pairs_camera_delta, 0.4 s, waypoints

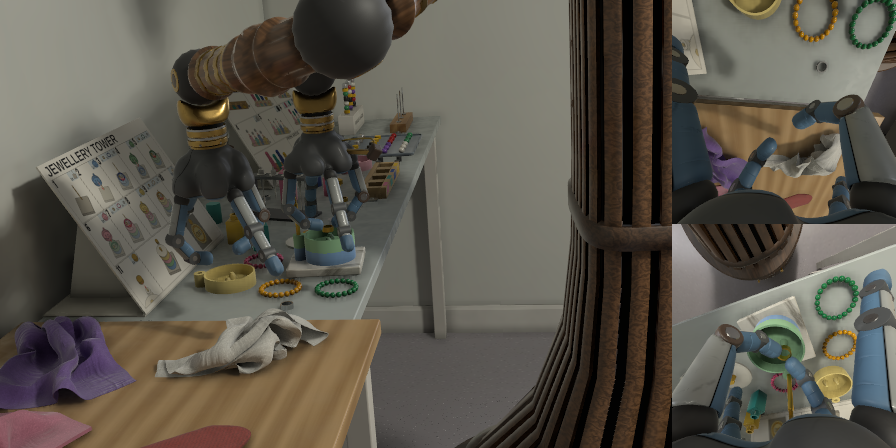R -16 7 1669, 9 95 29, -96 16 -24, 15, tips 0 -18 162, 132 0 169, 0 16 163, -121 0 174. L -175 53 1434, 9 95 29, 77 -25 58, 38, tips 0 29 163, 146 0 157, 0 -29 163, -145 0 159. Base. Camera 566, -9 -95 -29

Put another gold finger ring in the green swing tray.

R: position x=-1 y=+12 z=+8 grip=-15 thumb thumb_x=+0 thumb_y=+2 thumb_z=-1 index index_x=+0 index_y=+0 index_z=+0 middle middle_x=+0 middle_y=-3 middle_z=-3 ring ring_x=+0 ring_y=+0 ring_z=+0 | L: position x=+0 y=+0 z=+0 rotation rx=-0.2 ry=+0.5 rz=+0.0 grip=+1 thumb thumb_x=+0 thumb_y=+0 thumb_z=+0 index index_x=+1 index_y=+0 index_z=+0 middle middle_x=+0 middle_y=+0 middle_z=+0 ring ring_x=-1 ring_y=+0 ring_z=-2 | base forward=+0 left=+0 turn_left=+0.0
